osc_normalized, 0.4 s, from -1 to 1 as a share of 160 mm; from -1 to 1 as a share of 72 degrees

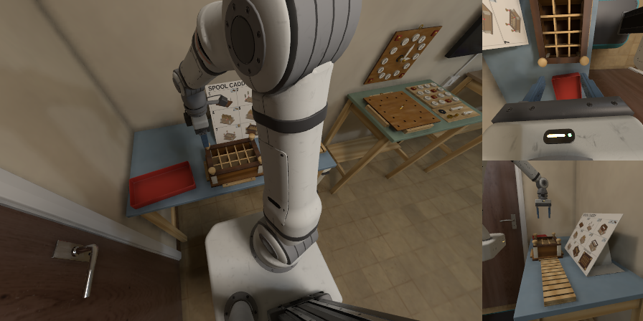R 460 152 244, 0 0 -100, -100 -5 0, 70. Base. Camera -8 132 738, 55 -15 -83, -26 -97 0

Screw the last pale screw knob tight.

[-0.011, -0.001, 0.011, 0.001, 0.004, 0.009, -0.28, 0.000, 0.000, 0.000]
